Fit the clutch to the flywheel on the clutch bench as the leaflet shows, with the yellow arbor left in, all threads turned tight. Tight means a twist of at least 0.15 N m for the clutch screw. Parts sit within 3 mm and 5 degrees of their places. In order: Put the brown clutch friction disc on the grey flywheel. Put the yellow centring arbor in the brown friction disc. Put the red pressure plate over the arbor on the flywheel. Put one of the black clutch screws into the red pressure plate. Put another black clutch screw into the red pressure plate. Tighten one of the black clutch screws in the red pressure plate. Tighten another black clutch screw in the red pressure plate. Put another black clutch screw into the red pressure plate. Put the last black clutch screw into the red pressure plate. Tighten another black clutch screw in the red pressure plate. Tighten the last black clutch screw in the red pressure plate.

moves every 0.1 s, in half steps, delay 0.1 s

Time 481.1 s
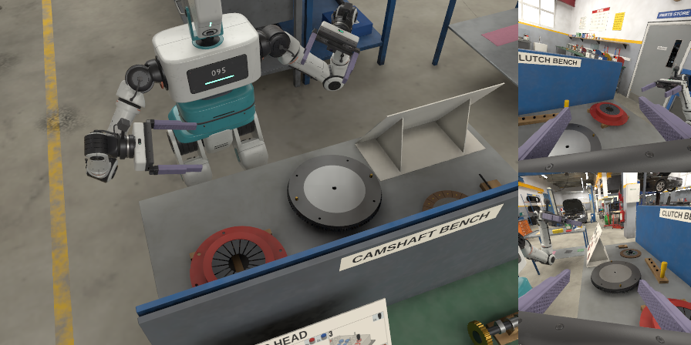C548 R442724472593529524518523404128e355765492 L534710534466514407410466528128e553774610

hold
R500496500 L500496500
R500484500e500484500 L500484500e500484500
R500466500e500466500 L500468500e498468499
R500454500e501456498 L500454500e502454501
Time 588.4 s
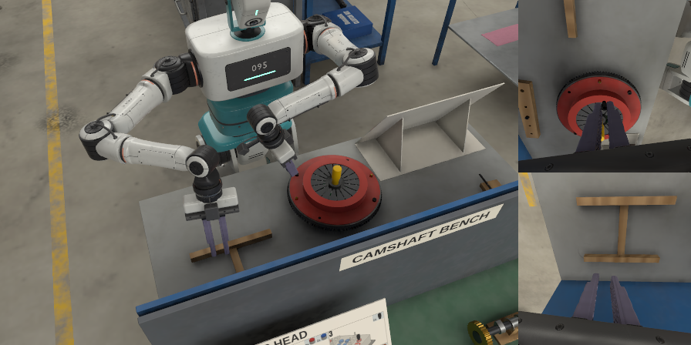C548 R461751402507594467598500520022e386696453 L509755475530594517451500587011e554681498

B489499556
B487499564
B485499570
R502498501 L501498502 B485499574
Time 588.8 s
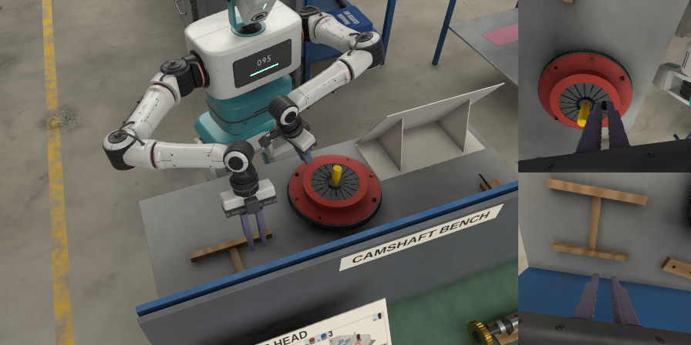C548 R487752408513594469593500537022e403696444 L521755487526594522436500577011e560681517

B485499575
L500500500 B485499574
B485499572
B486499567
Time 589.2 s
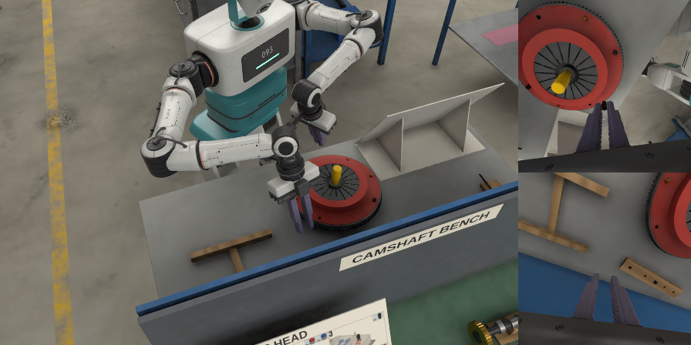C548 R518751422519594472582500557022e427696437 L533755507521594527420500560011e564681545

B488499560
B490499551
R499502498 B492500541
L499500498 B494500530
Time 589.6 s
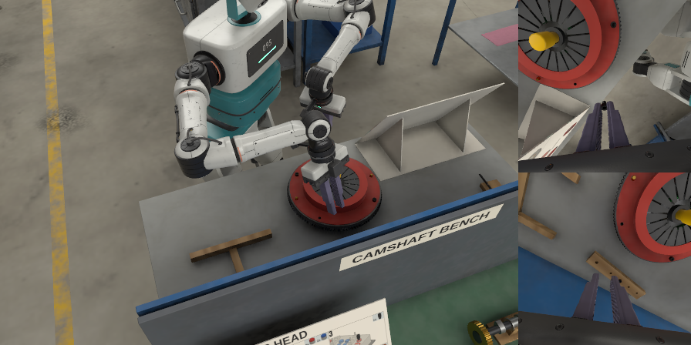C548 R539751436524594476571500571022e448696436 L538755523515594530411500545011e562681567

R498500499 B496500517
R497500497 L499500498
hold
hold
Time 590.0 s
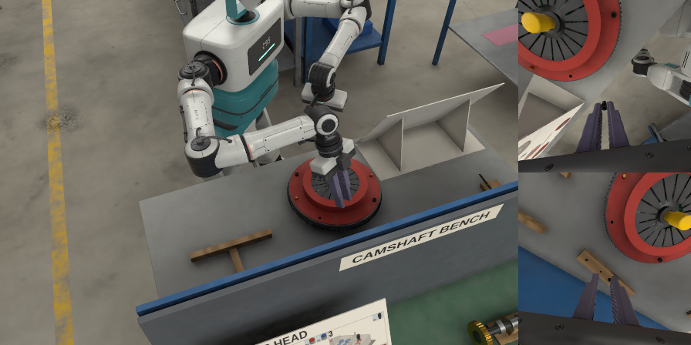C548 R543751440525594477567500574022e454696436 L539755527514594531409500541011e560681574

hold
hold
hold
R515510492500502500500
R532522482500506500504
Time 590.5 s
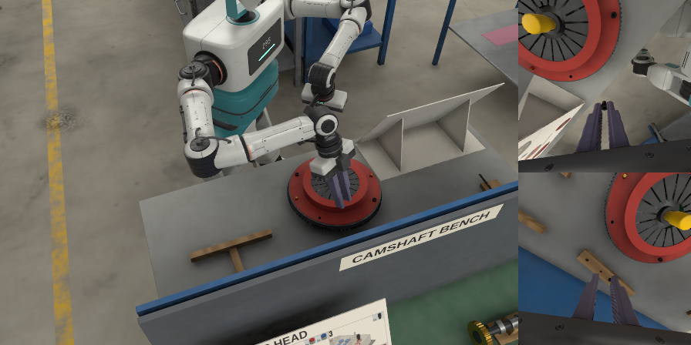C548 R543752440525594477568500574022e454696436 L539755527514594531409500541011e560681574

R549538472500510500500
R565548462500512500506
R575554457500514500500
R579558456498514499503
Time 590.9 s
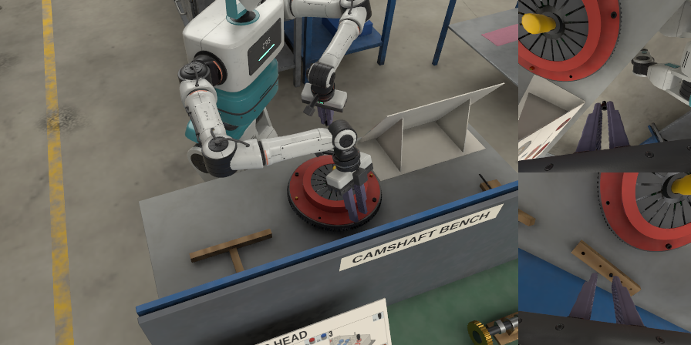C548 R555760433523594476573500568028e463699439 L539755527514594531409500541011e560681574

R579560456498514499500
R574562459499514498500
R559568469499510498500
R537572479499506498500
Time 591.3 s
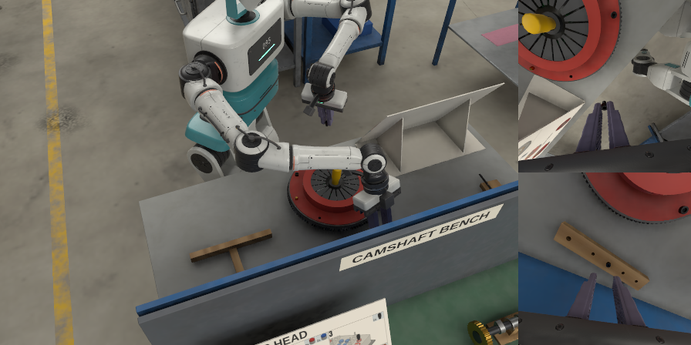C548 R571774424520594474580500560031e481705447 L539755527514594531409500541011e560681574

R518562488
R508544494
R502522499
hold
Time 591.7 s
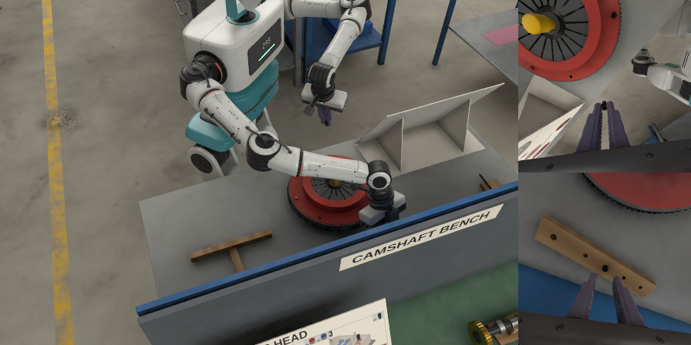C548 R575786421520594473581500559031e488711453 L539755527514594531409500541011e560681574

R500500500
hold
R500502500
R501516498
R501532496
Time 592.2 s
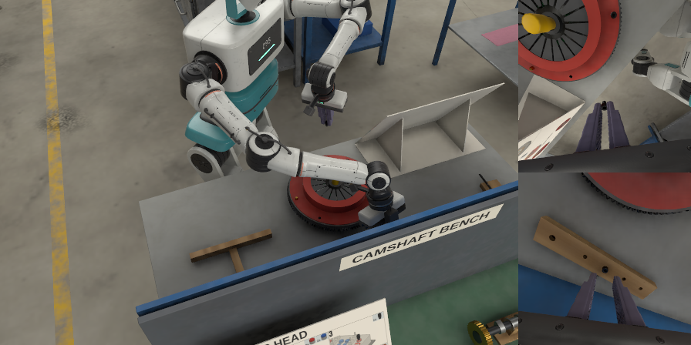C548 R575786422520594473581500559031e488711453 L539755527514594531409500541011e560681574

R501536498
R500532500
R500518500
hold
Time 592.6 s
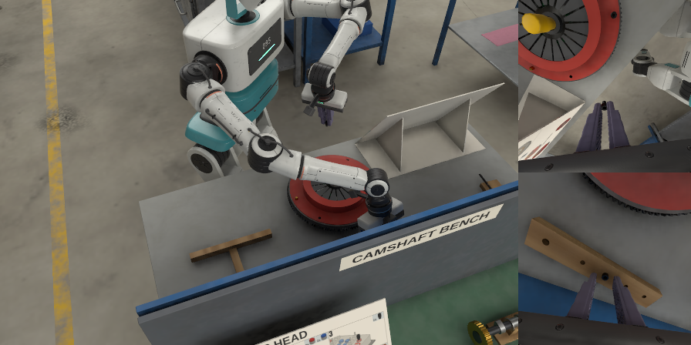C548 R575793421520594473581500559031e489715455 L539755527514594531409500541011e560681574

hold
R500500500500500500469
hold
hold
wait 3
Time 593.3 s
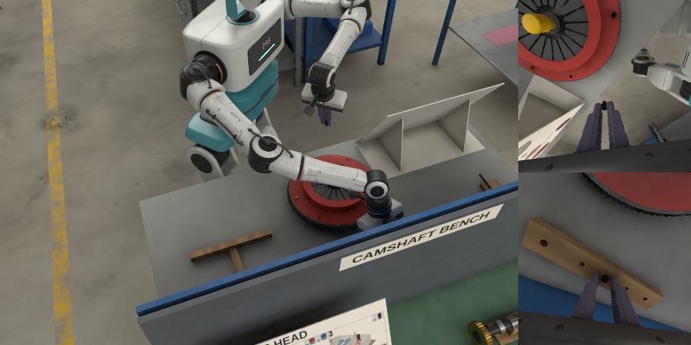C548 R575794421520594473581500559012e489715455 L539755527514594531409500541011e560681574

hold
hold
R500488500
R500476500
R500464500
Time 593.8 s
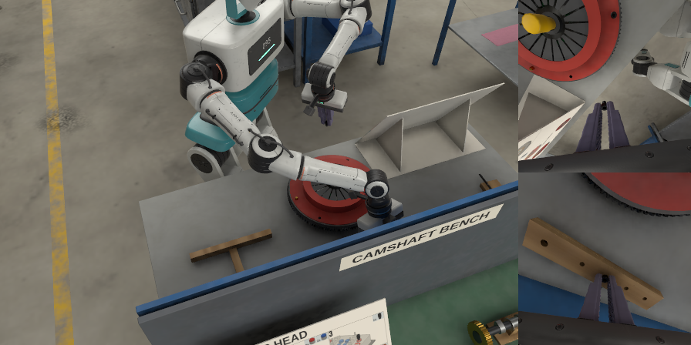C548 R575793421520594473581500559012e489715455 L539755527514594531409500541011e560681574

R500458500
R500464500
R500476500
R500486500
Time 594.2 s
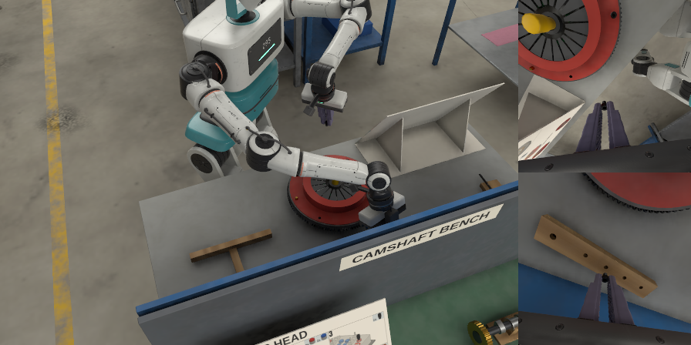C548 R575785421520594473581500559012e488711453 L539755527514594531409500541011e560681574

R500496500
hold
hold
B500500499
B501500492
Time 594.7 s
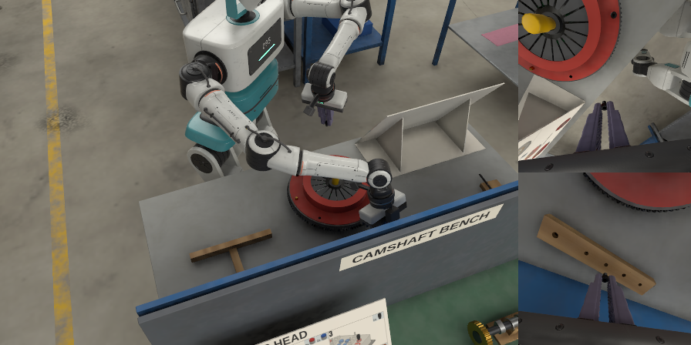C548 R575783421520594473581500559012e488710453 L539755527514594531409500541011e560681574

B502500480
R499500498 B504500466
R497500497 L499500498 B505500453
R497500497 B506500443
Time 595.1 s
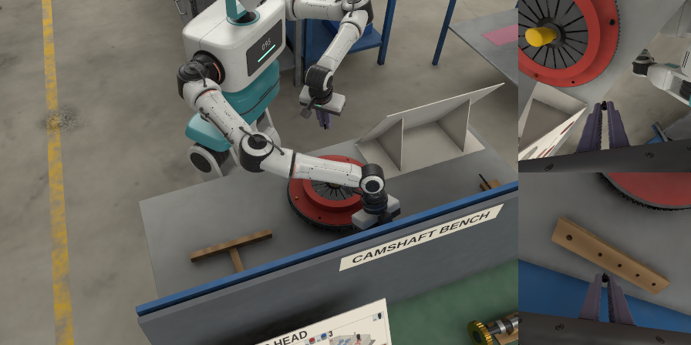C548 R567783414518594471584500554012e482710451 L537755522516594530411500546011e561681567

B507499435
R498500499500502500500 L498500499 B507499430
B507500428
B507500430
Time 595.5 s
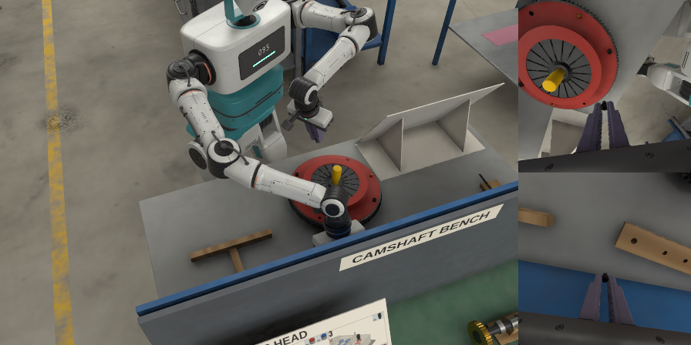C548 R536783394512594468593500536012e460710447 L528755506522594526422500563011e560681546

B507500434
B507499441
B505499450
R502500501 B504500462
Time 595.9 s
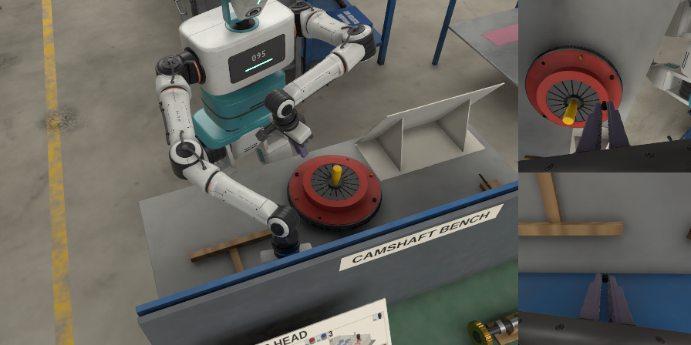C548 R501783380506594467599500516012e437710447 L515755491527594522436500577011e555681524

B502500476
R504500501 L504500501 B501500490
R504500501
hold
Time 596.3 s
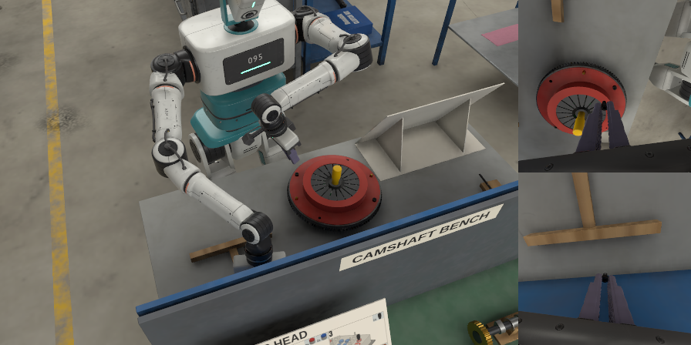C548 R486784377503594466600500508012e428710449 L510755486528594519443500582011e552681515

hold
R500500500500498500500
hold
hold
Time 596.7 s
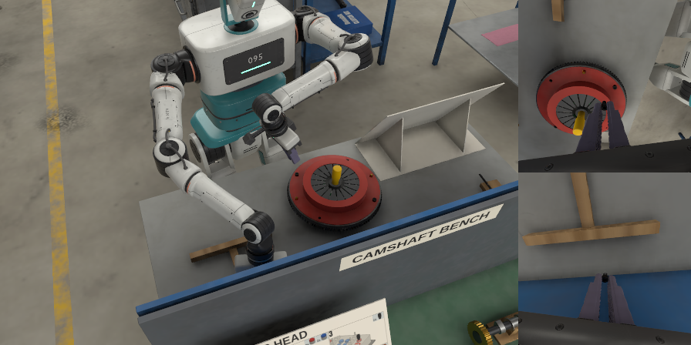C548 R487784377503594466600500508012e429710449 L510755486528594519443500582011e552681516

R507486512502492501500 L516504511499492502500
R515468527504484501500 L535510522498482501500
R525450544503472503500 L559516535498470501500
R533438559505462504500 L573518544499460502500
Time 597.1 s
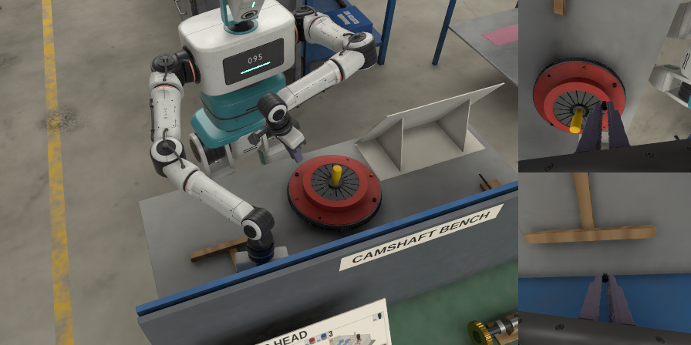C548 R489780380505594468599500515012e427708448 L514756489526594520438501578011e557681518

R540436572508454502500 L583520551499454504500
R544440579508452502500 L587522554499454502500
R548450586506454502500 L589522554502454501500
R549460591504456501500 L589524554502452499500
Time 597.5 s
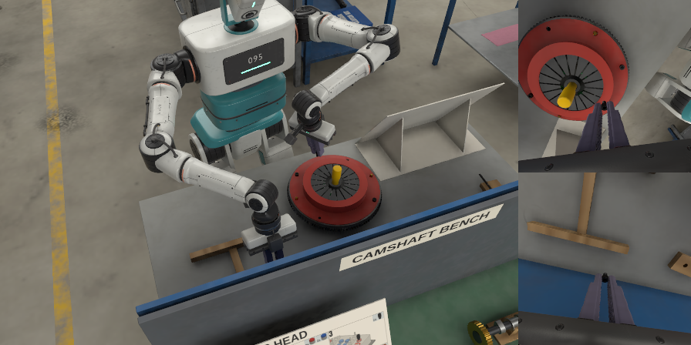C548 R497767395513596474589501546012e422702447 L532761499517595526416500554011e576683531

R550474595502456499500 L589524554502452499500
R553488598502454499500 L583526551504454499500e550510579
R555496599502454499500 L566540539504466499500
R555502599501454496500 L545552525503478497500
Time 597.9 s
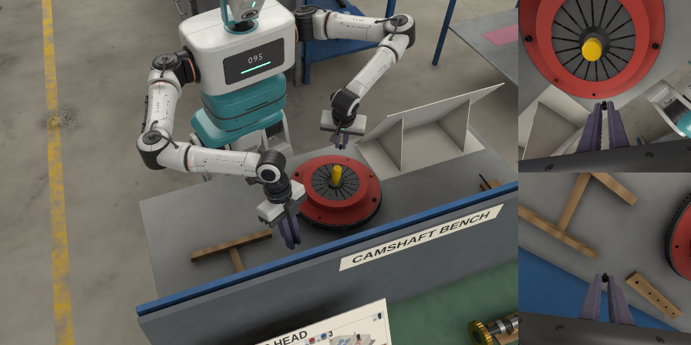C548 R508761416520596481568500573012e422700447 L551766511506595532402499520011e590687549

R554510596499454496500 L523552513
R552516596499458496500 L507540504501498498500
R550524593500460494500 L500522500
R548532588498460493500
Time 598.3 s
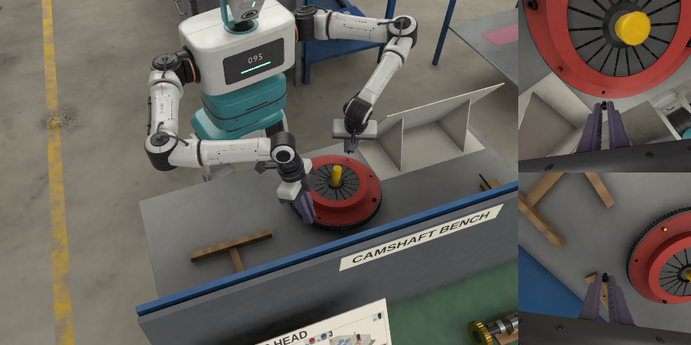C548 R521762437528595489539499592012e427702448 L557777514503594534400500510011e593692552

R537546569497468495500
R525556544499480498500
R511554520501492498500
R503542505
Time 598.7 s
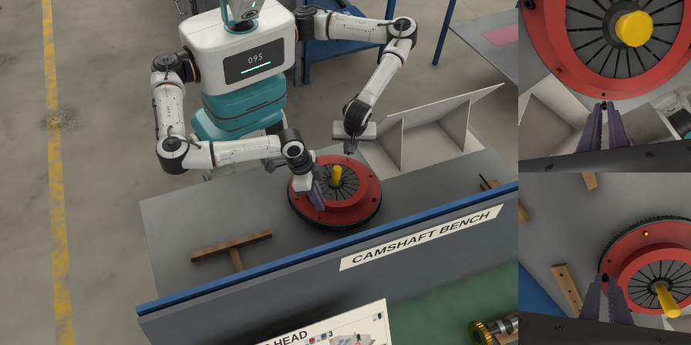C548 R529772452533594494516500599012e432708449 L557778514504594534400500510011e593692552

R500522500
R500508500500500500500
R500500500
hold
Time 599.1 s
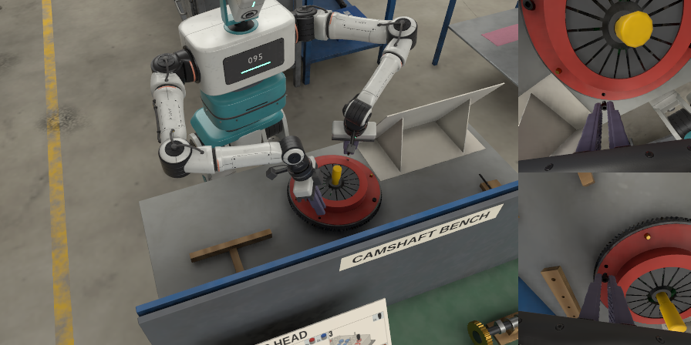C548 R530778453534594495516500599012e432711450 L557778514504594534400500510011e593692552

R500502500 L500502500
R500512500 L501514498
R500526500 L501526498
R500528500 L500528500
R499524502 L500524500
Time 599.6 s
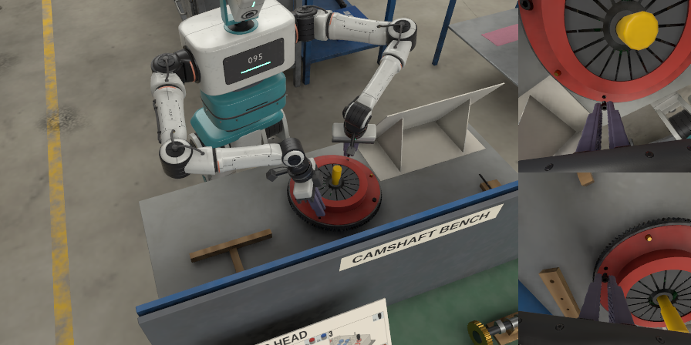C548 R530781453534594495516500599012e432712450 L557781514504594534400500510011e593693552

R499522502 L500522500
R500520500 L500520500
R501514498 L500512500
R500506500500508500500 L500506500498502501500
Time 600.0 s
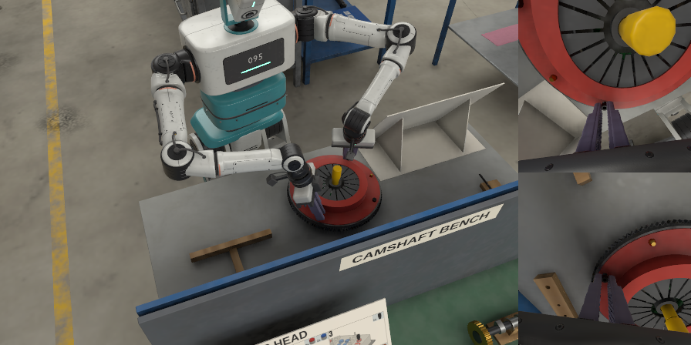C548 R530786453534594495516500599012e432715450 L557785514504594534400500510011e592696551

R499504498502546507500e525510507 L500506500491518502500
R499504496506588514500 L500504500485536502500
R497502495510610515500 L502502501482544505500
R497500495513616514500 L502502501483546508500
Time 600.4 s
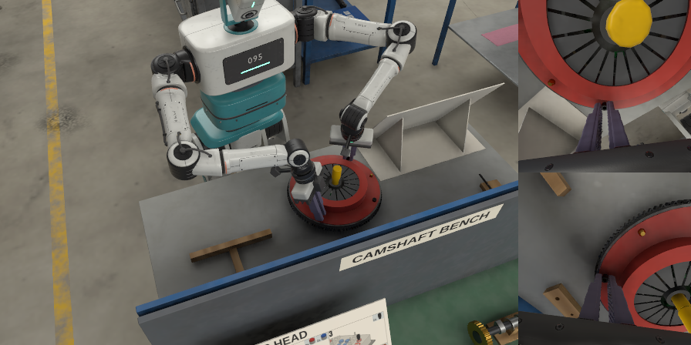C548 R529786453526596486548500588012e438716452 L557786514508596528403501523011e593695553

R497500497516616511500 L502500501485546508500e514492537
R497500497517616507500 L502500501485546508500
R494500498516616501500e532516519 L502500499485546510500
R494500498515614498500 L502500499487546511500
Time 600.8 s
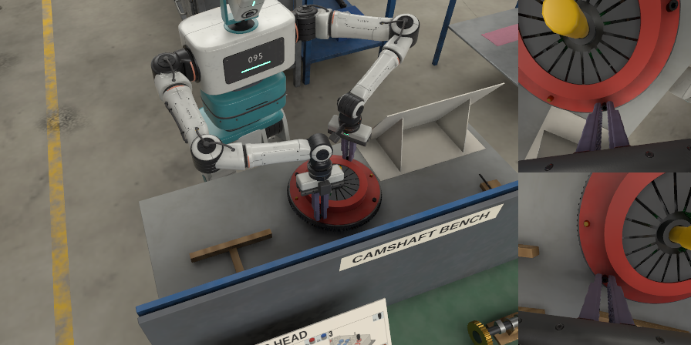C548 R529786453502599486598500518012e452716458 L557786514509599512417500555011e596694561

R496500501516614494500 L502500499488546511500
R496500501515616492500 L502500499488548511500
R496500501508616494500 L502498499493546509500
R495498503503614497500 L502498499499546504500e500492506
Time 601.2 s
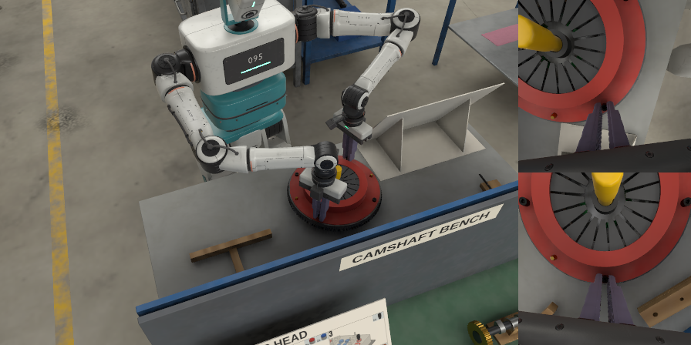C548 R528786453499600499577500436011e454720459 L558786514501600500442500581011e599696572

R497498503500614500500 L502498499500546500500
R497498503500616500500e500520506 L502498499499546498500
R499498504500616500500 L502498499499546498500
R499498504500614500500 L502496499501546498500
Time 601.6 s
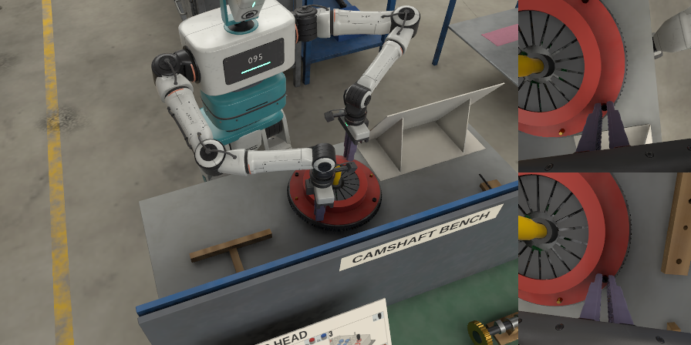C548 R528786454500600500499500400010e453724460 L558786514499600499473500596011e599695573

R499498504500614500500 L502496499501546498500
R501498502500616500500 L502496499501546498500
R501496502499616502500 L502496499501546498500
R501496502499616502500e508518515 L502496499501546498500
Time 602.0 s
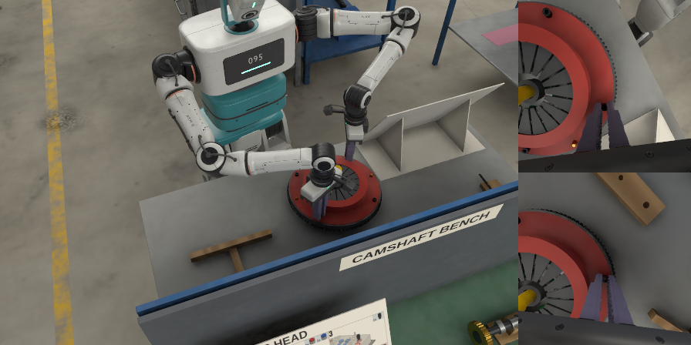C548 R528786454500600500422500437010e454727462 L558786514499600500508500600011e599695572

R502496501500616500500 L502496499499546498500
R502496501500616500500 L502494499499546498500e499490498
R502496499500616500500 L502494499501546498500
R502496499500614500500 L502494499501546498500
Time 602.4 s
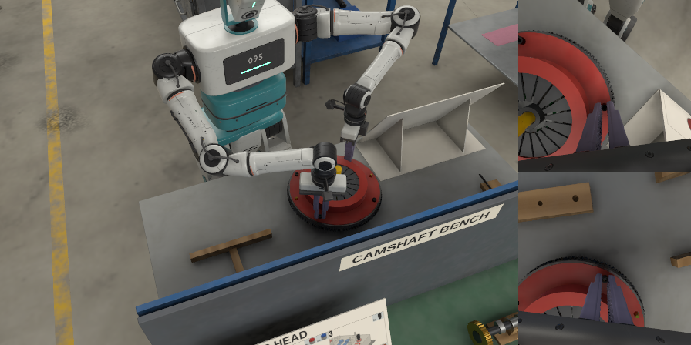C548 R529786454500600500402500521010e455731465 L558786514500600499543501591011e599694572

R502496499500614500500 L502494499501546498500
R501494498499610502500 L502494499500544500500
R501494498499572502500 L502494499500528500500
R500494500500526500500 L502494499499510498500
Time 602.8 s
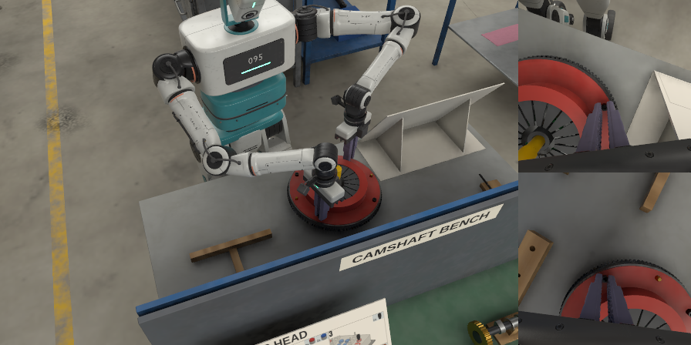C548 R529786454500600500452500588010e457734468 L557786513499600500571501570011e599694572

L502494499499502498500
hold
R500494500500498500511 L502494499501500498511
hold
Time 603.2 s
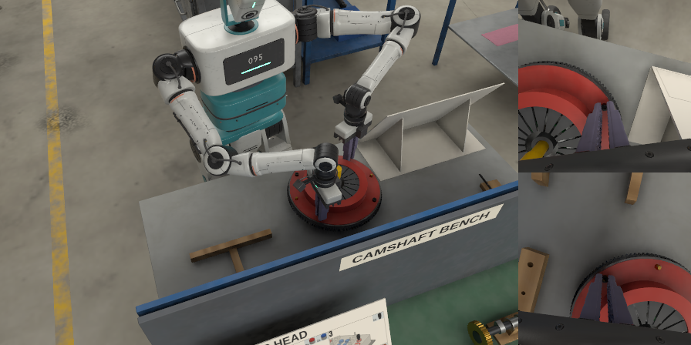C548 R529786454500600501463500593010e457735468 L557786513499600500574501567011e599694572

hold
hold
L501494498500498500500
hold
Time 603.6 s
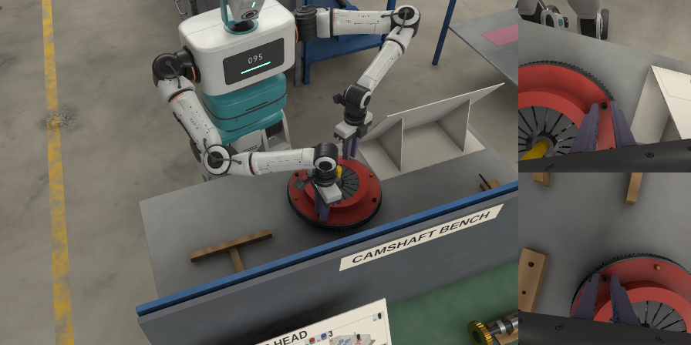C548 R529786454500600501463499593021e457734468 L558785513500600500575500567022e599694572

R500502500500496500500 L500500500500494500500
R500502500500466500500 L499502502500462500500
R498502499500432500500 L499506502500422500500e501500502
R498504499500414500500 L499506502500402500500
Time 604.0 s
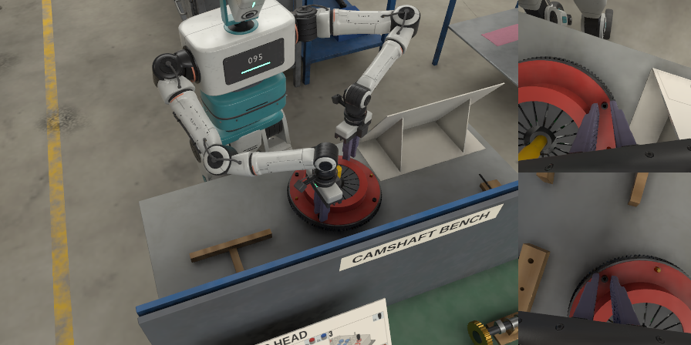C548 R529786454500600501453499588021e457734468 L558785513500600500565500576022e599694572

R498504499500412500500 L498504499500400500500
R498504499501412498500 L498506501500400500500
R498504499501410498500 L499506502500398500500e501502498
R499504498500410500500 L499506502499398502500
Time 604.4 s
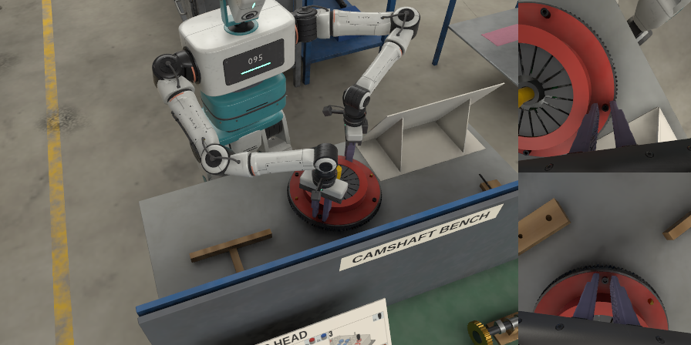C548 R529787454500600500408500540021e456731465 L557786513500600500496500600022e599695571

R498504499500412500500 L498506499498400499500
R498504499500412500500 L500504500500400500500
R501498498501412498500 L500500500500398500500e500500500
R500498500501412498500 L500500500500398500500
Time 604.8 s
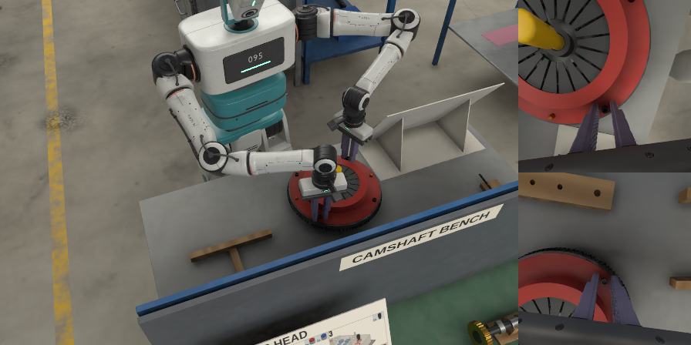C548 R528788454499600500404499474021e455727463 L557788514500600500428500569022e599697572

R499500502500416500478 L498500499500404500478
R500500500500444500500 L500500500500438500500
L500500500498478499500
L500500500498496499500
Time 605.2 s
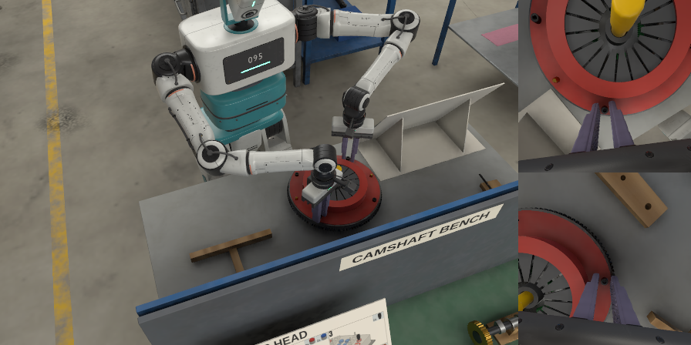C548 R529788454500600500433500426021e454725461 L557788514500600500401500511012e599697572

hold
hold
R501500498500504500500 L500500500500506500500
R501500498500534500500e501512504 L500500500500540500500
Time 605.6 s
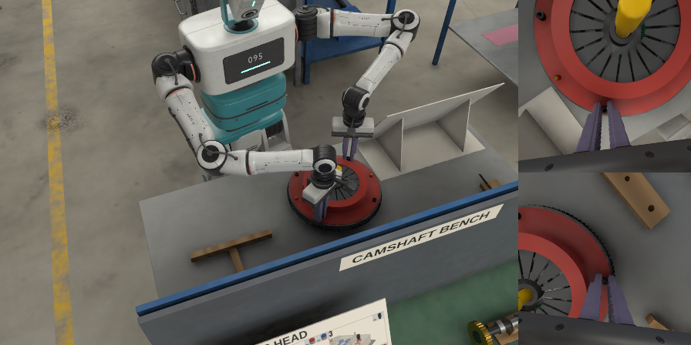C548 R529788454500600500434500425011e454725461 L557788514500600499400500509012e599698572

R501500498500570500500 L500500500500578500500
R501500498500586500500 L502500501500596500500e499488498
R501500498499588502500 L502500501500600500500
R499500498499588502500 L502500501501602498500
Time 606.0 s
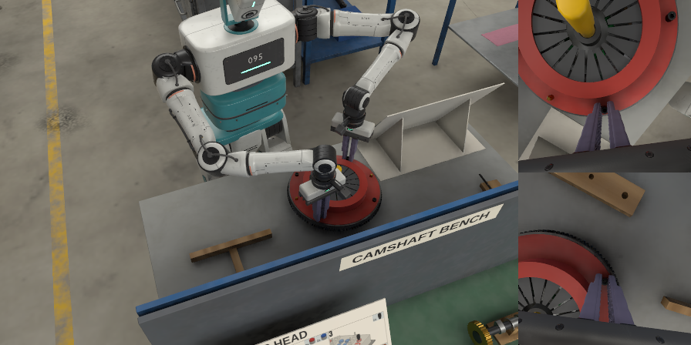C548 R529788454500600501409500459011e454728463 L557788514500600499416500555012e599697572

R499500498498590499500 L502500501501602498500
R499500498498590501500 L502500501501600498500
R499500498499588502500e506518510 L502498501501600498500
R499500498500588500500 L502498501501602498500e499488496
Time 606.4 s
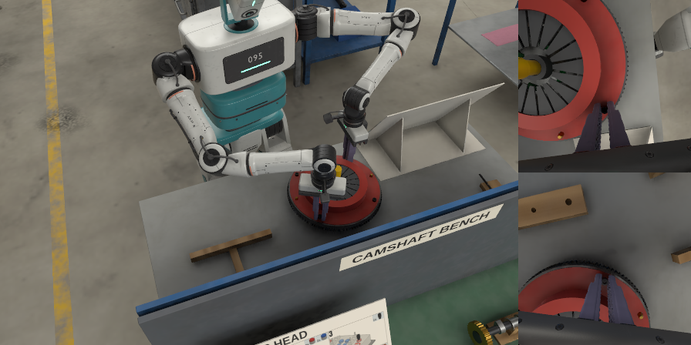C548 R529788454500600500403500526011e455730464 L557788514500600499478500598012e599696572

R498500499500590500510 L502498499501602498510
R498500499499590502500 L502498499501600498500
R498500499499584502500e507518510 L502498499501596498500
R498500499500554500500 L502498499500562500500e499492498
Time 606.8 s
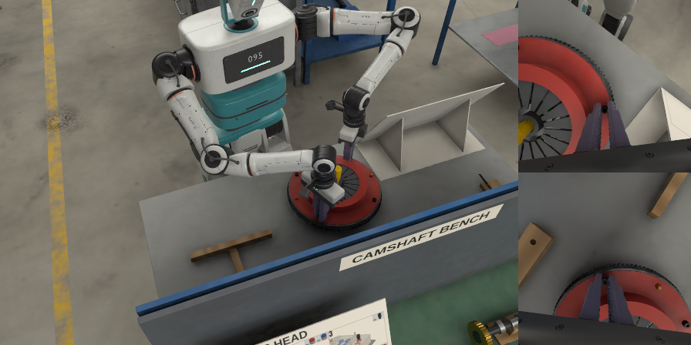C548 R529788454500600500441500581011e456733467 L557788514500600500553500585012e599695571

R498498499500520500500 L502498499500522500500
R500498500
hold
hold
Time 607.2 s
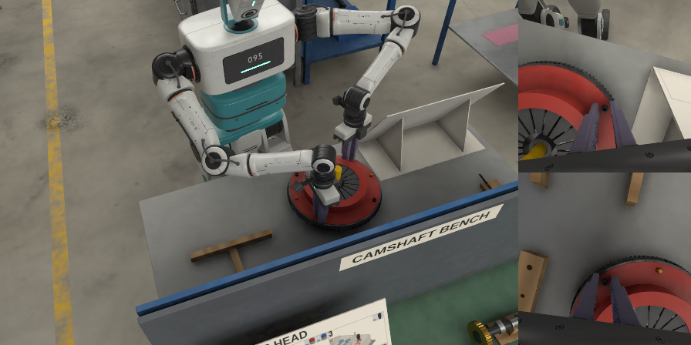C548 R528787453500600500463500593021e456735468 L557787514500600500574500567022e599693571

hold
R500500500500462500500 L498500499500458500500
R500500500500424500500 L500500500500416500500
R500500500500412500500 L500500500500400500500
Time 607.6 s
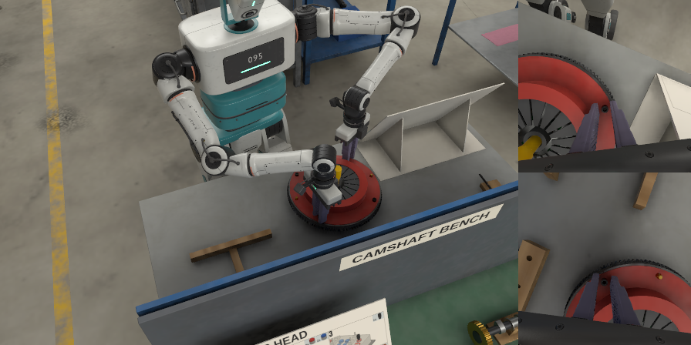C548 R528788454500600500445500584021e456734467 L557787514500600500557500582022e599694571

R500500500500412500500 L500500500500400500500
R500500500500412500500 L500500500500400500500e500498500
R500500500500412500500 L500500500500400500500
R500500500500410500500 L500500500498400499500
